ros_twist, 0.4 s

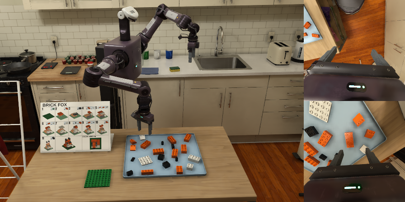R 322 -397 99, 0 0 -100, -95 31 0, 70. L 499 118 415, 0 0 -100, 0 100 0, 110. Base. Camera 813 -1708 993, -29 85 -44, 95 31 -2

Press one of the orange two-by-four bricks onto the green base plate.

right_twist: {linear: {x: 0.020, y: -0.058, z: -0.078}, angular: {x: 0.00, y: 0.01, z: 0.00}}
right_gripper: {position: 0.037}
left_twist: {linear: {x: 0.000, y: 0.000, z: 0.000}, angular: {x: 0.00, y: 0.00, z: 0.00}}
left_gripper: {position: 0.110}
cmd_vel: {linear: {x: 0.000, y: 0.000}, angular: {z: 0.000}}
